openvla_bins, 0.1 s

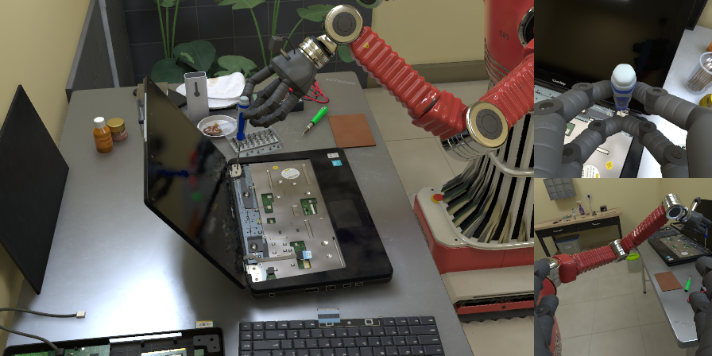R 322 -606 1641, 4 69 -72, -99 13 8, 126, tips 18 -74 147, 18 74 147, -18 74 147, -18 -74 147. L -30 -119 1283, -72 69 9, -44 -55 72, 12, tips 18 14 145, 18 -15 146, -18 -5 145, -18 4 145. Camera 1582, -3 -80 -60

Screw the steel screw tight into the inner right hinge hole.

128 128 128 128 128 128 255 128 128 128 128 128 128 128 128 128 128 128 128 126 128 129 132 99 110 0 127 128 129 127 129 127 128 128 128 128 128 128
